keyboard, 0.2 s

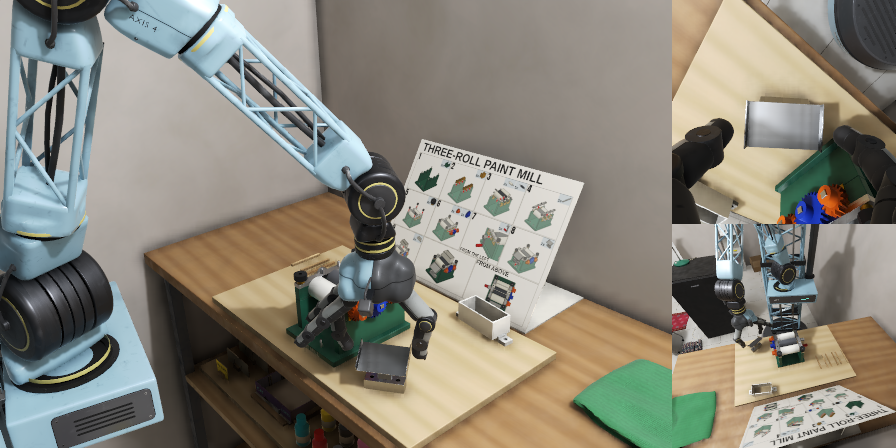R 39 608 894, 3 99 10, -96 0 28, 96, tips 0 -60 176, 30 124 157, 0 58 178, -30 125 157. Base. Camera 720, -2 41 91, 100 6 0

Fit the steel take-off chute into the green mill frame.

> f15 w1 j1
